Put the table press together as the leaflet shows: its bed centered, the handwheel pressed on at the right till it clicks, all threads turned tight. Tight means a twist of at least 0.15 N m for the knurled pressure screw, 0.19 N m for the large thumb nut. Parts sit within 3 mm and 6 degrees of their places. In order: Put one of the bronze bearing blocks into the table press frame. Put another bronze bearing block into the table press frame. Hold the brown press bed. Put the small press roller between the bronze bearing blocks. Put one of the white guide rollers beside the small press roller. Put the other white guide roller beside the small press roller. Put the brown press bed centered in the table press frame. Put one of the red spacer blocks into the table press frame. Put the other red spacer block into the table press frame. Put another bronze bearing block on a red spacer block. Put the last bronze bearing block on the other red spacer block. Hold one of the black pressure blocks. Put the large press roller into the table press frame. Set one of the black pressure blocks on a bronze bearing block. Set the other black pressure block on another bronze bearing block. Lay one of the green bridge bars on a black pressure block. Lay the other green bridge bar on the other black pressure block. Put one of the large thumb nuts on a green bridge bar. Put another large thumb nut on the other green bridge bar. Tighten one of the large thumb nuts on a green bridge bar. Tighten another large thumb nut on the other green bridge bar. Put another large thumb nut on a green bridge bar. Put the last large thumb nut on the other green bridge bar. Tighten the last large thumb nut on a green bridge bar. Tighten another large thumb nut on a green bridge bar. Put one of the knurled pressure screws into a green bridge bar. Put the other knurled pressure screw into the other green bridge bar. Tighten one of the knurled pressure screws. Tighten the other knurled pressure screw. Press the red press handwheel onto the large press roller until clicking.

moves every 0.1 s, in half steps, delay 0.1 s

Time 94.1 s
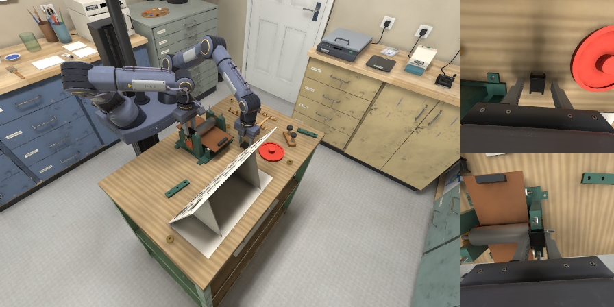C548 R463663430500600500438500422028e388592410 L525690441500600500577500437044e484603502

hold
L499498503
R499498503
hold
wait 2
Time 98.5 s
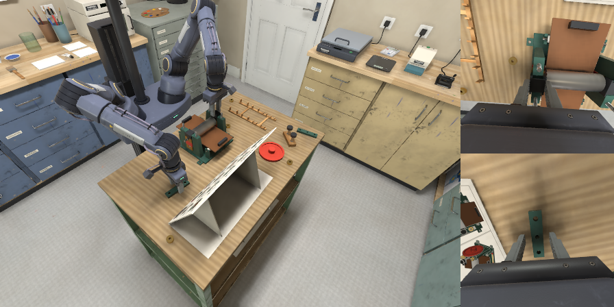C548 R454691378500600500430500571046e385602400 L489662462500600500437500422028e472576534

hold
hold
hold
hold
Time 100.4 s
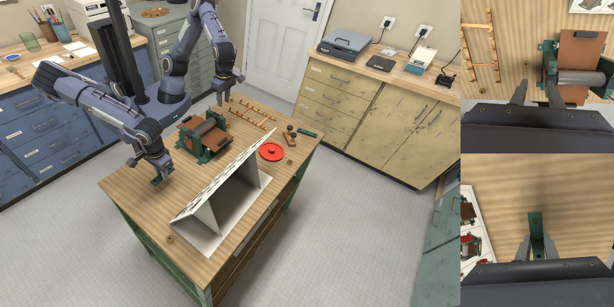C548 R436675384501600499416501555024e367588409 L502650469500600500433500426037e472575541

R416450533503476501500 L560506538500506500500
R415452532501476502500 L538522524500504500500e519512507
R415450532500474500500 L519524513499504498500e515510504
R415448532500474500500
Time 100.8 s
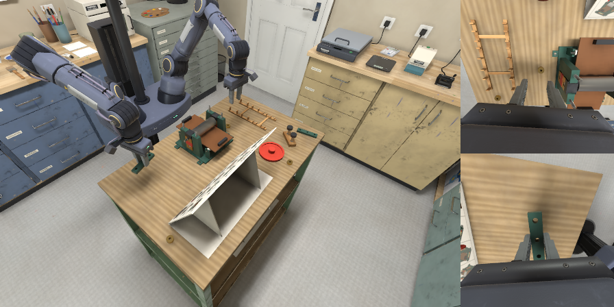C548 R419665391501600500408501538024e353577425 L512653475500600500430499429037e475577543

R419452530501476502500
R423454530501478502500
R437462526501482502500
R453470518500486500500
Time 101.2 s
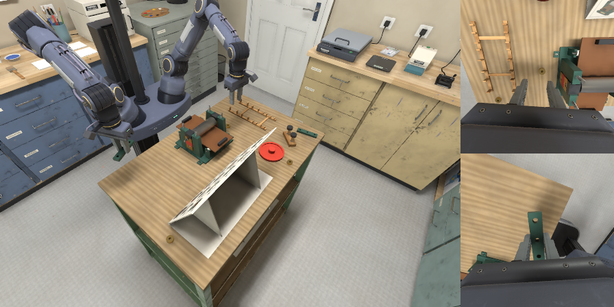C548 R403655397500600500403500523024e348568446 L511653475500600500430500429037e476577543

R468480511500490500500
hold
hold
hold
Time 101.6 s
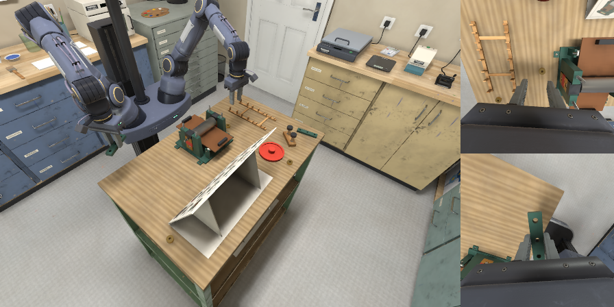C548 R399653398500600500402500518024e348567451 L512653475500600500430500429037e476577543

hold
B500501500
B500505500
B500511500
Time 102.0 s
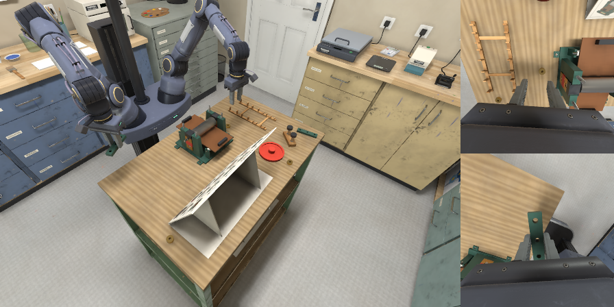C548 R399653399500600500402500518024e348567452 L512653475500600500430500429037e476577543

B500518500
B500524500
B500530500
B500536500
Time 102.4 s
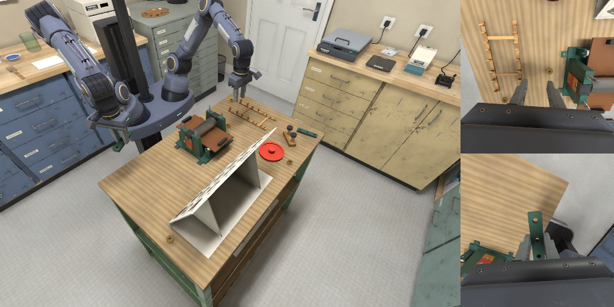C548 R406653406500600500402500518024e354567460 L518653483500600500430500429037e482577551

B499541501
B499545501
B500550500
B500554500
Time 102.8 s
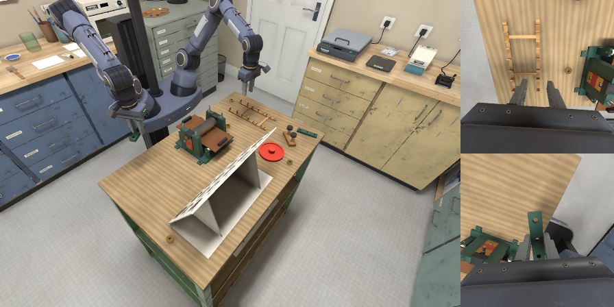C548 R418653422500600500402500518024e366567475 L530653498500600500430500429037e494577566

B499559501
B499562501
B500566500
B500568500
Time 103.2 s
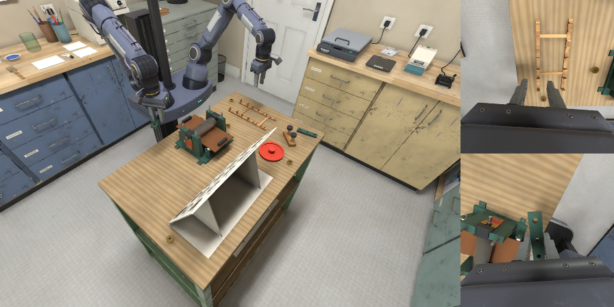C548 R434653443500600500402500518024e383567496 L547653520500600500430500429037e511577588

B499570501
B499571501
B499574500
B500572500
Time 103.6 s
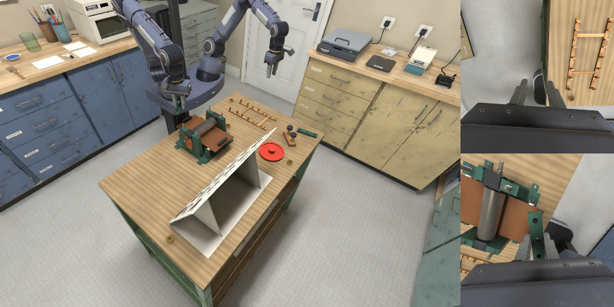C548 R454653468500600500402500518024e402567520 L566653545500600500430500429037e530577612

B500573501
B499574501
B499574501
B499573500
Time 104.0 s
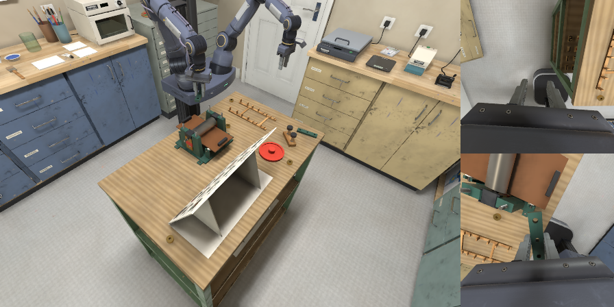C548 R474653493500600500402500518024e422567545 L586653570500600500430500428037e549577638

B500569500
B500567500
B499563501
B499562501
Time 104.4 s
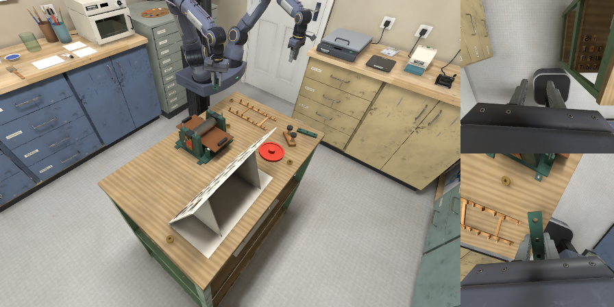C548 R492653516500600500402500518024e440567568 L604653593500600500430500428037e567577661

B499558501
B500554500
B500550500
B500544500
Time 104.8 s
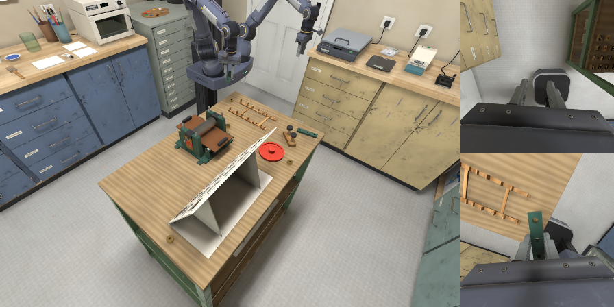C548 R507653535500600500402500518024e455567587 L619653612500600499430500428037e582577679

B499539501
B500534500
B500528500
B500522500
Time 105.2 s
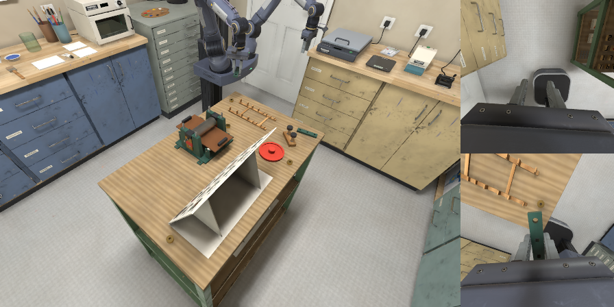C548 R516653546500600500402500517024e464567599 L628653624500600499430500428037e591577691

B500516500
B500510500
hold
hold
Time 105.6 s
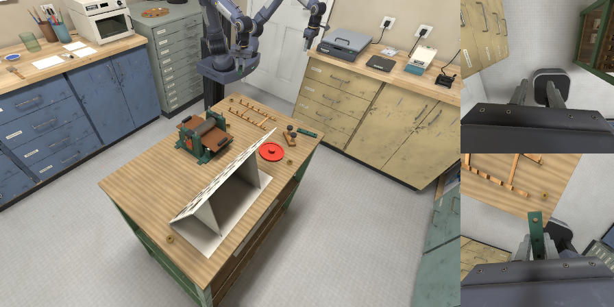C548 R519653550500600500402500517024e467567602 L631653628500600499430500428037e594577695

hold
B502501499
B508502496
B516504492
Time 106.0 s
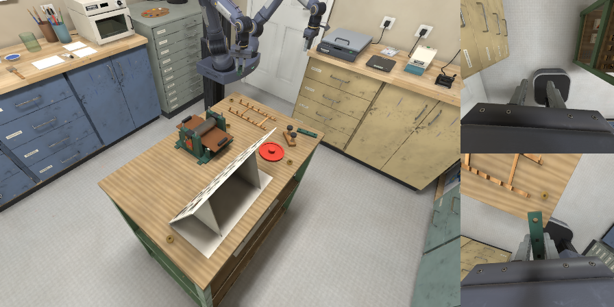C548 R519653550500600500402500518024e468567602 L631653627500600499430500428037e595577694

B525505488
B532507485
B540509481
B547511477
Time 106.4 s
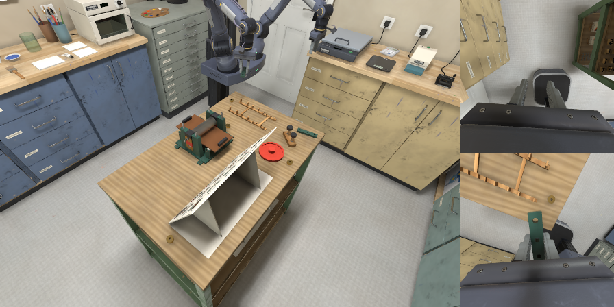C548 R526653543501600500403501522024e478567597 L642653615500600499427500432037e609577684

B552511474
B559512471
B563513470
B567514468
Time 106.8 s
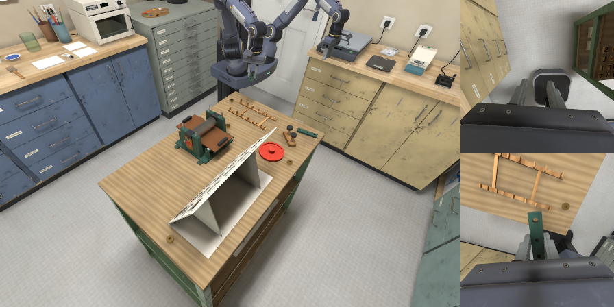C548 R538653530500600500405500530024e494567588 L659653592500600500421500438037e632577663

B568514467
B568514467
B570515466
B566514468
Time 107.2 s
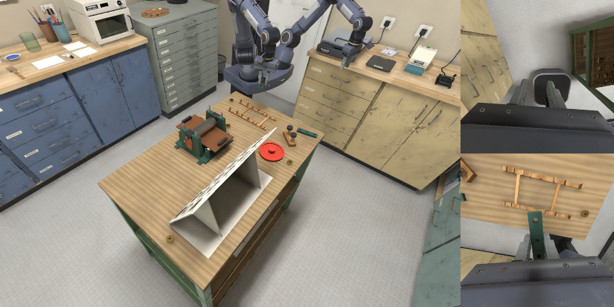C548 R551653513500600500408500540024e513567576 L678654563500600500416500446037e658577637

B566514467
B562513469
B558512472
B553511475
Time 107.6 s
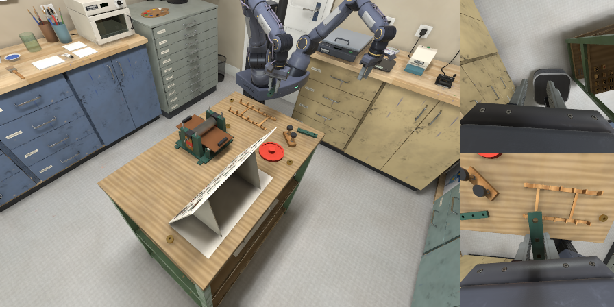C548 R561653497500600500412500548024e529567563 L692653534500600500411500454037e678577610

B547510477
B539509481
B532508484
B524506488
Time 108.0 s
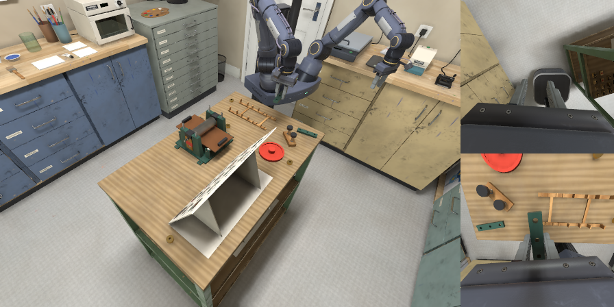C548 R567653485500600500415500553024e539567554 L699653515500600500408500460037e691577592

B516503492
B508501497
hold
hold
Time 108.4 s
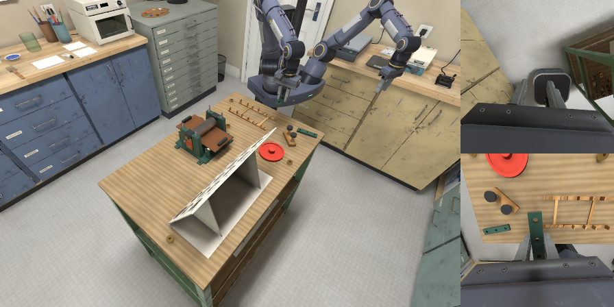C548 R568653483500600500416500555024e541567551 L701653510500600500408500461037e694577587

hold
hold
R478496495500514500500 L479504492500496500509
R453494489500528500500 L454508482500490500500
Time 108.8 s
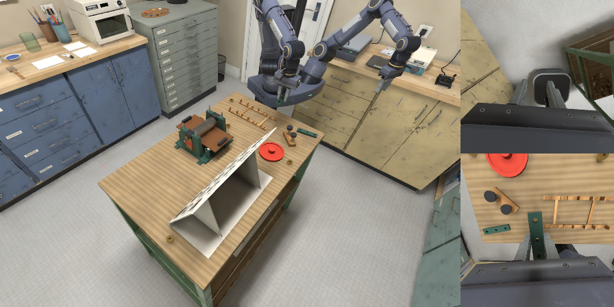C548 R566653482500600500418500558024e541567551 L700654510500600500408500460037e693577586

R428494484500542500500 L428514470500486500500
R414494479500552500500 L416518463500482500500
R405492477500558500500 L408520460500482500500
R400492477500560500500 L403520460500480500500
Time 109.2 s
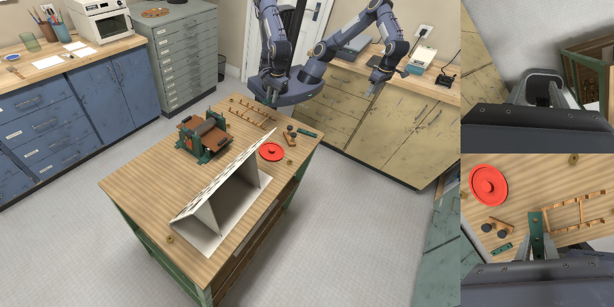C548 R549652478501600500444500583024e541567551 L682658502500600500414500449046e689578578

R400492477501562502500 L401520459498480501500
R402494476499560503500 L405520459498480501500
R401492474498560501500 L405520459500480500500
R399492475500562500500 L403522460500480500500
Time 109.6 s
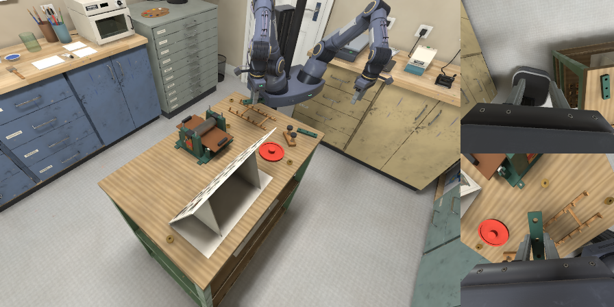C548 R527651472500600500487500599024e538569546 L661662493500600500423500436046e680581566

R400492477500560500500 L403520460498480501500
R403492478499560503500 L405520459498480501500e452526445
R400490477499562503500 L403520460498480501500
R405492477500558500500 L406520461498482501500
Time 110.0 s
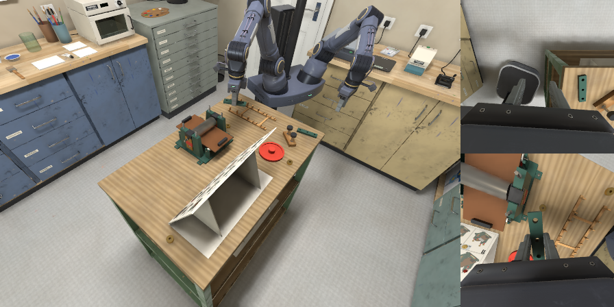C548 R505650466500600500533500594024e532573538 L640667484500600500433500425046e668586554

R412492478500554500500e460534462 L403520460498480501500
R427496482499546503500 L405522459500480500500
R454508491499528503500 L408520460500480500500
R478518495 L408520460498482501500
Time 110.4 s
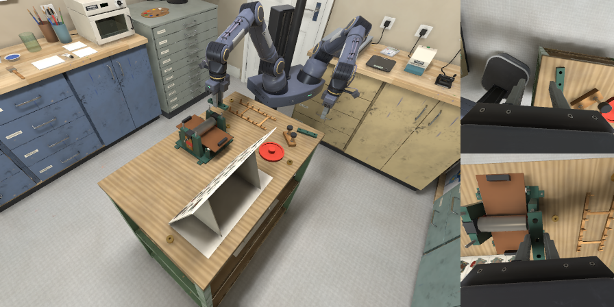C548 R489650462500600500562500578024e525579531 L619672475500600501446501416046e652595543

R494514501500502500500 L419520465498484501500
L436520473498486501500
L462526485
R501496502 L485534496
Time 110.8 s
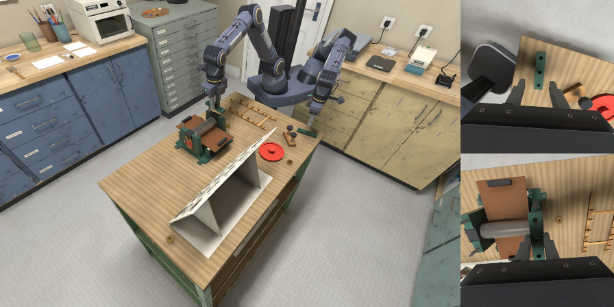C548 R488652462500600500563500578024e525579531 L604677468500600500454500411046e640605537

L498524501
hold
hold
hold
R502504504 L505514502
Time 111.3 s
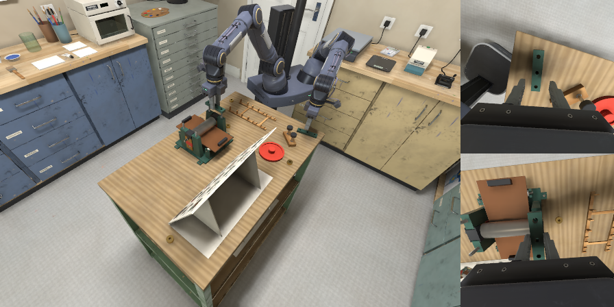C548 R488652462500600500563500578024e524580530 L604680468500600500454500411046e640606537

R504512503 L511530499500498500500
R504514503 L513540498
R502512504 L509540500
R502512504 L505534502
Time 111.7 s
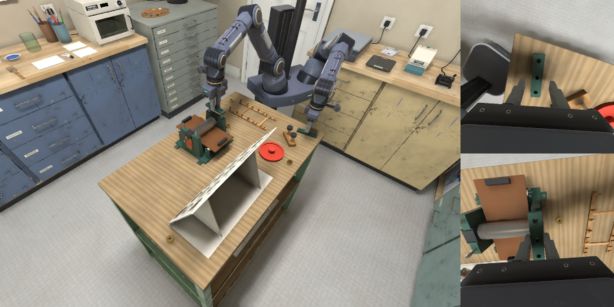C548 R489655462500600501563500578024e524580530 L606687467500600500455500411046e641609535

R502516504 L504526503500500500468
R500524504 L502516504
R499528503
R501518502 L501500502
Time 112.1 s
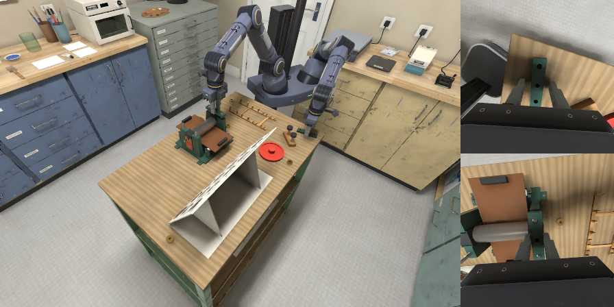C548 R489660462500600500563500578024e523581529 L606692467500600500455500411035e641611534

R501504502498500501500
hold
hold
hold
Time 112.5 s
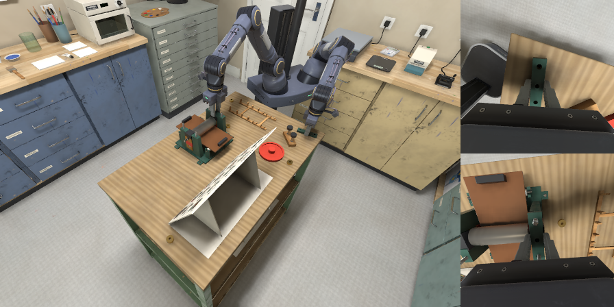C548 R489662462500600500563500578024e523581529 L606692467500600500455500411024e641611534

hold
R502498504500500500510
hold
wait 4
R501484502500498500500 L504486503500502500500
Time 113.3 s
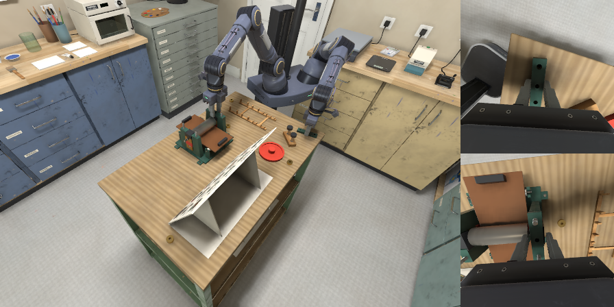C548 R489662462500600500563500578034e523581529 L606692467500600500455500411024e641611534

R501462502500492500500 L509464505500508500500
R512446497500480500514 L527442509498516501500
R532444489500464500500 L552430515500526500500e548460517
R557456475500448500500 L571426519500532500500e561456522
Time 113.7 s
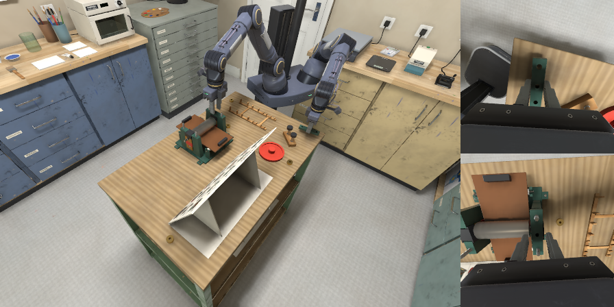C548 R490654461500600500554500584034e525579530 L610684468500600500447500415024e647604537

R578476463500438500500 L581430521500536500500e562456528
R589492455500432500500 L584430522500538500500e559456531
R589504455500432500500 L585434524502536499500
R591512454499432498500 L585434524502534499500
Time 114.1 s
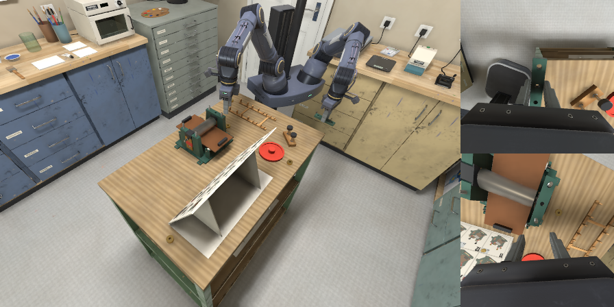C548 R507650452499600500510500600048e527580527 L627669472500600500426500433024e660595544

R595516452499432498500 L589432524500536500500
R593516453500432500500e499528456 L588434522500536500500
R589514455500432500500 L584436522500536500500
R591516454499430498500 L584436522500536500500
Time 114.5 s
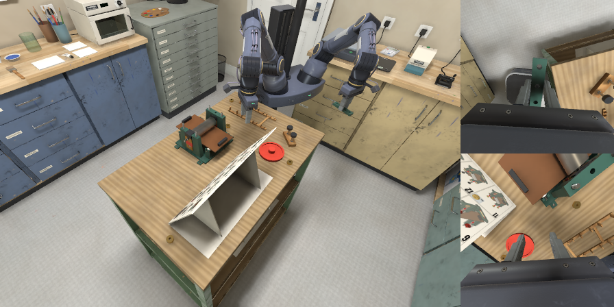C548 R527653441500600500459500591048e527585518 L646656476500600500411500455024e671588552

R594514455499432498500 L582438523500534500500
R594514455498432501500 L569448520502528499500
R591516454498432501500 L552460515502522499500
R593520453499430498500 L532474511500514500500
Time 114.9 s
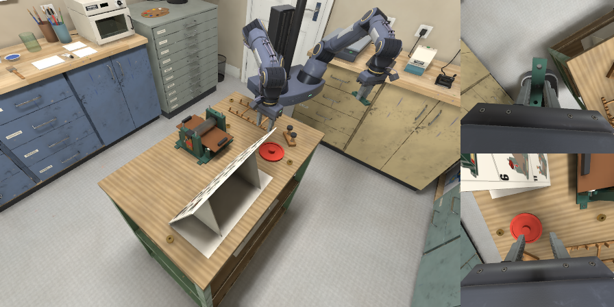C548 R547657431500600500419500559048e532592506 L662644480500600500403500476024e678586557

R591522454499432498500 L514488507
R585528459500434500500e540554441
R585540459500432500500
R570556466498432501500
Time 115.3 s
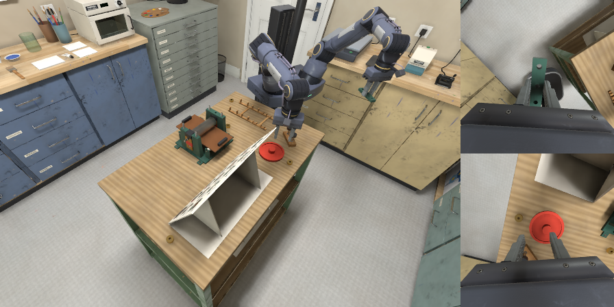C548 R566663420500600501401500511048e541604493 L665642481500600500402500481024e679586558

R549570477497436499500
R527570487497452499500
R510558497500478500500
R502536504
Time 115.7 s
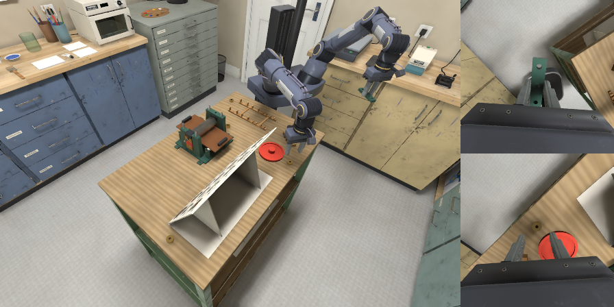C548 R575678415500600501404500471048e544612487 L665642481500600500402500480024e679586558

R500516504
R499500503497500499500
hold
hold
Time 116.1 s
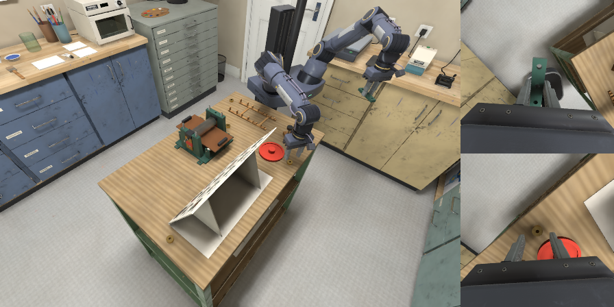C548 R575681415500600500404500471048e544612487 L665642481500600500402500480024e679586558

R502520504
R502544504
R499550503e495528489
R499540503500500500468
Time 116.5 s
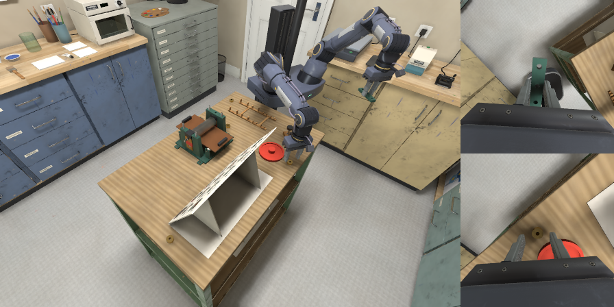C548 R575688416500600500404500471048e543615486 L665642481500600500402500480024e679586558

R501522502
R502508504
hold
hold
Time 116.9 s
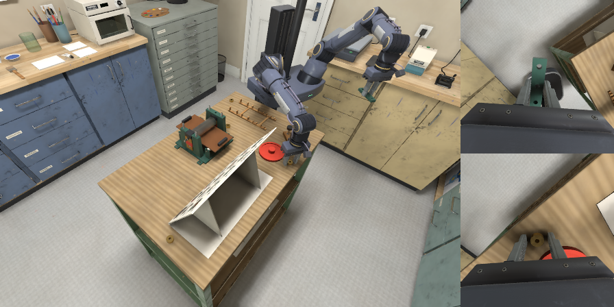C548 R575692416500600500404500471027e543617485 L665642481500600500402500480024e679586558

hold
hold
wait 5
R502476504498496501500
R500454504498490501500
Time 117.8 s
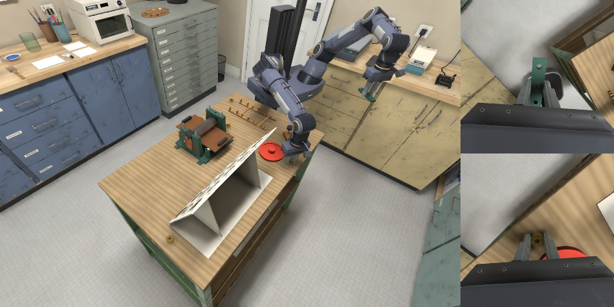C548 R575691416500600500405500470025e543616486 L665642481500600500402500480024e679586558

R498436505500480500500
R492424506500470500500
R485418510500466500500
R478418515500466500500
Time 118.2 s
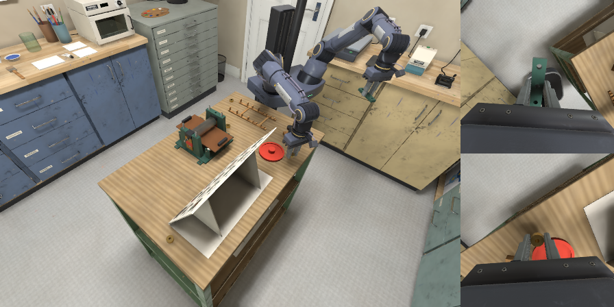C548 R573676416500600500412500452026e542610489 L665642481500600500402500480024e679586558

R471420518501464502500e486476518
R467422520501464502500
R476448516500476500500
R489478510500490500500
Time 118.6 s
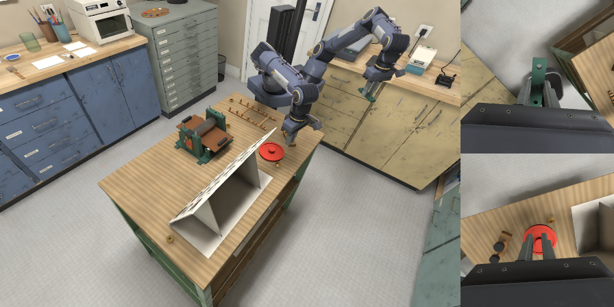C548 R567661420500600499426500432016e539604493 L665642481500600500402500480024e679586558

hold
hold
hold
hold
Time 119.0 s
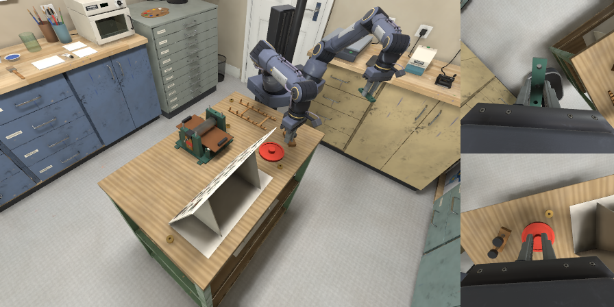C548 R567661420500600500427500432016e539604493 L665642481500600500402500480024e679586558

R497512493500502500532
R493528481500504500500
R489544472500506500500
R488554466498506501500
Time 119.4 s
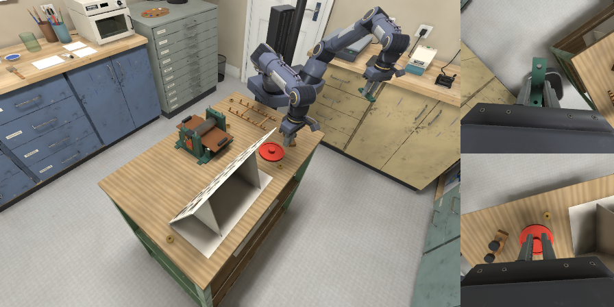C548 R565666416500600500425500434016e540608490 L665642481500600500402500480024e679586558

R488560466498506501500
R489556472500506500500
R493546486
R498534496
